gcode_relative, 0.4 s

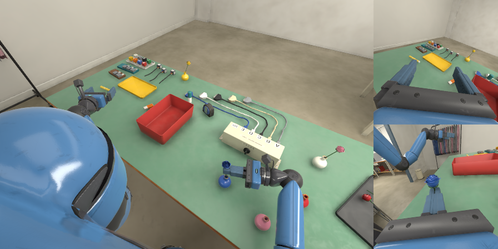R 461 122 114, -35 93 -15, 94 35 0, 1. L 410 755 250, 79 58 -22, 59 -81 0, 92. Base. Head 36 47. Camera 95 47 740, 55 40 -73, 59 -81 0

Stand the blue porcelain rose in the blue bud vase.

T1 G91 G1 X0.2 Y0.3 Z-16.6 A-2.6 B-0.8 C0.4 S0.0
